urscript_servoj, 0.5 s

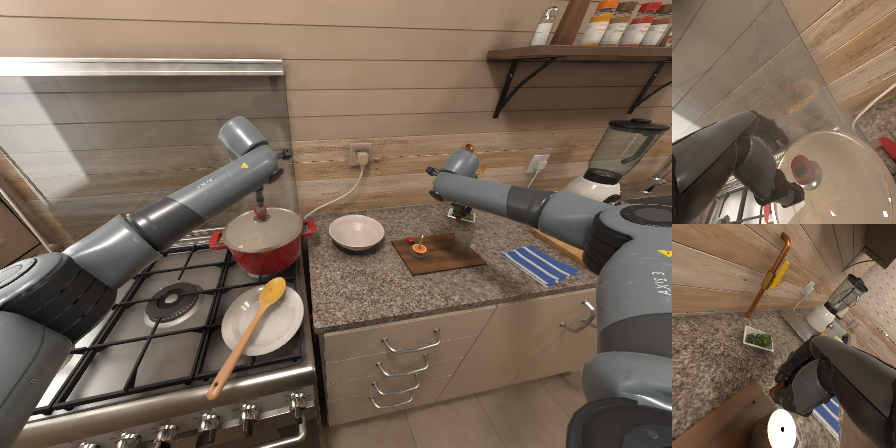R joints 74 79 -83 73 59 -76 92, 651 -594 132, 3 -8 -100, 28 -95 9, 5, tips 17 35 123, 24 58 124, 6 56 124, -14 43 56. L joints 84 29 -58 68 43 -82 63, 761 45 226, 12 3 -99, -97 -19 -12, 62, tips 17 -7 124, 27 -86 125, 6 -86 125, -16 -86 121. Torso joints 647. Base. Head -15 34. Camera 136 -23 520, 80 -22 -56, -26 -97 0
servoj([1.2983, 1.3740, -1.4436, 1.2767, 1.0273, -1.3303, 1.6024]) # right
rq_move(241) # right
set_thumb([0.017, 0.035, 0.123]) # right
set_index([0.024, 0.058, 0.124]) # right
set_middle([0.006, 0.056, 0.124]) # right
set_ring([-0.014, 0.043, 0.056]) # right
servoj([1.4631, 0.5036, -1.0145, 1.1867, 0.7517, -1.4372, 1.1078]) # left
rq_move(90) # left
set_thumb([0.017, -0.007, 0.124]) # left
set_index([0.027, -0.086, 0.125]) # left
set_middle([0.006, -0.086, 0.125]) # left
set_ring([-0.016, -0.086, 0.121]) # left
set_torso([0.647])
set_base([0.000, 0.000, 0.0000])
set_head([-0.2629, 0.5947])

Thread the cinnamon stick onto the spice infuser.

servoj([1.3065, 1.5065, -1.4328, 1.7107, 0.9836, -1.3628, 1.6940]) # right
rq_move(255) # right
set_thumb([0.018, 0.044, 0.120]) # right
set_index([0.024, 0.053, 0.123]) # right
set_middle([0.006, 0.052, 0.122]) # right
set_ring([-0.013, 0.043, 0.056]) # right
servoj([1.4591, 0.5045, -1.0155, 1.1899, 0.7495, -1.4351, 1.1101]) # left
set_torso([0.648])
set_base([0.000, 0.000, -0.0001])
set_head([-0.2613, 0.5947])
